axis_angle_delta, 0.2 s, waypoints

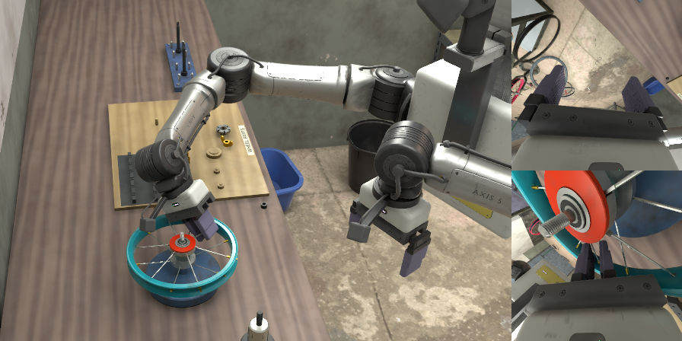R 562 -242 934, -26 52 -81, 31 -75 -58, 12. L 500 136 1140, 0 0 -100, 0 -100 0, 94. Base. Camera 1157 561 1830, -54 -60 -60, -77 64 5

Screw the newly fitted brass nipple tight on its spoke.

right position: 0.0 0.1 0.0; rotation: -0.96 -0.18 -0.21 17.4; gripper: 0.9
left position: 0.0 0.0 0.0
